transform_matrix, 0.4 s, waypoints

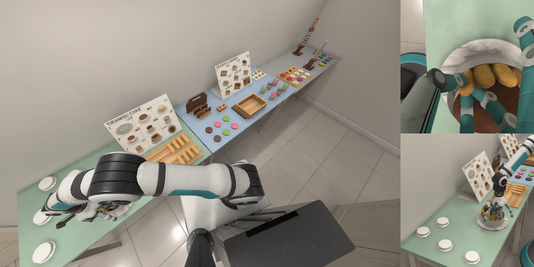R 208 635 98, -2 1 -100, 88 -47 -2, 9, tips 0 -14 146, 90 -29 145, 7 9 147, -7 9 146, -89 -29 145. Base. Camera 7 170 888, 51 -17 -84, -31 -95 0
matrix: 0.468 0.884 -0.018 0.208 0.884 -0.468 0.012 0.635 0.002 -0.022 -1.000 0.098; gripper: 0.009; thumb: 0.000 -0.014 0.146; index: 0.090 -0.029 0.145; middle: 0.007 0.009 0.147; ring: -0.007 0.009 0.146; little: -0.089 -0.029 0.145
base: 0.000 0.000 0.000

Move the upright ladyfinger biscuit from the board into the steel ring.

gripper: 0.013; thumb: 0.000 -0.016 0.146; middle: 0.008 0.011 0.147; ring: -0.008 0.011 0.146
